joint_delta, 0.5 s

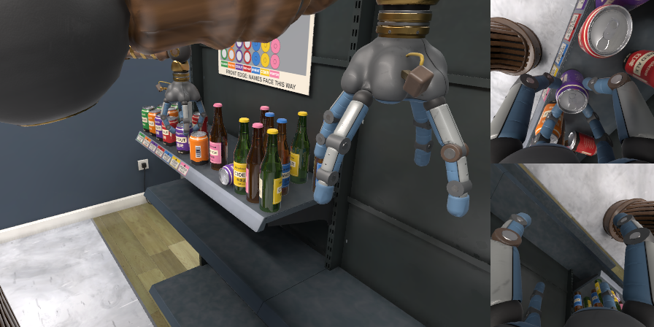R joints 93 91 -78 105 94 -101 -78, 504 -646 299, 0 0 -100, 0 100 0, 195, tips 0 -110 179, 109 0 179, 0 109 179, -109 0 179. L joints 58 78 -94 108 77 -90 -58, 648 292 100, 0 0 -100, 32 95 0, 59, tips 0 41 178, 41 0 178, 0 -38 179, -38 0 178. Torso joints 511. Base. Camera 81 -921 502, 53 76 -38, 82 -57 1

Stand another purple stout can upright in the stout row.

R501499500501499501500500r500500500 L505560565512577457485485t500472485i459500476m500542475r540500477 T501 B500500500
